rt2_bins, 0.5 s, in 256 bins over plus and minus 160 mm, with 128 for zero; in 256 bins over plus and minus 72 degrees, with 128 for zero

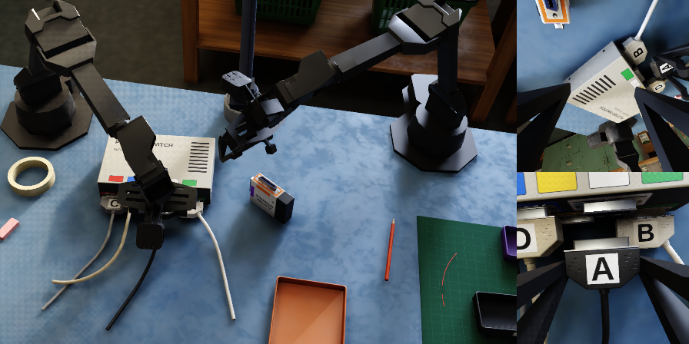R 356 -156 802, -32 1 -95, 2 100 0, 61. L 266 -17 898, -10 -45 -89, 74 -63 23, 62. Camera 1129 -4 1835, -65 3 -76, -2 100 6

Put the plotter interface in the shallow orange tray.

0 128 128 128 128 128 128 47 167 212 109 146 136 133 15
